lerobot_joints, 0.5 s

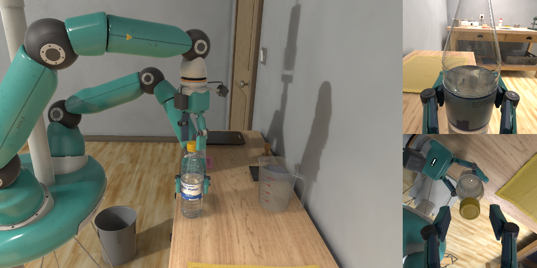R joints -20 31 74 -19 83 166, 518 -118 1073, -1 0 -100, 61 -79 -1, 58. L joints -7 63 91 -94 -70 -151, 519 -132 943, -4 -100 0, -100 4 0, 59. Torso joints 516. Camera 521 -798 1356, 3 93 -36, 100 -2 2
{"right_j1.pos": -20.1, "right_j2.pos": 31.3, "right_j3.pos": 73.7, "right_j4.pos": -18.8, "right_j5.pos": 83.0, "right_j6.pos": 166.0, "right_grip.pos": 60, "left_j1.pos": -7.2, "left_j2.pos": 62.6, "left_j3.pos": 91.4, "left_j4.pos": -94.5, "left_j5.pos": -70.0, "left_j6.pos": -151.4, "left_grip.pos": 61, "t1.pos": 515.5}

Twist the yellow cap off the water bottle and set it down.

{"right_j1.pos": -20.1, "right_j2.pos": 31.4, "right_j3.pos": 74.8, "right_j4.pos": -19.4, "right_j5.pos": 82.0, "right_j6.pos": 166.3, "right_grip.pos": 60, "left_j1.pos": -7.3, "left_j2.pos": 62.5, "left_j3.pos": 91.5, "left_j4.pos": -94.5, "left_j5.pos": -70.0, "left_j6.pos": -151.4, "left_grip.pos": 57, "t1.pos": 515.6}
